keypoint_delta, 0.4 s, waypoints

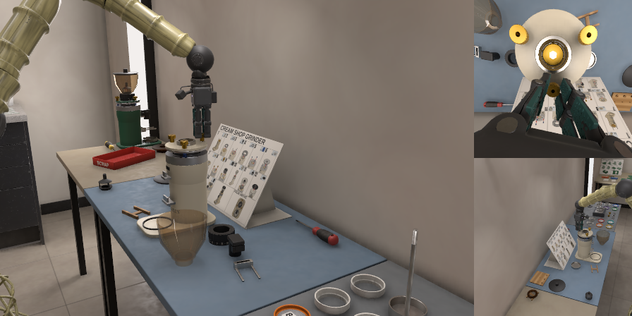R -118 291 1374, -1 100 0, -25 -1 97, 21. Base. Camera 594, 0 27 96, 100 1 0

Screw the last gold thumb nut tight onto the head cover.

R500502500477499523523500475 B500500500
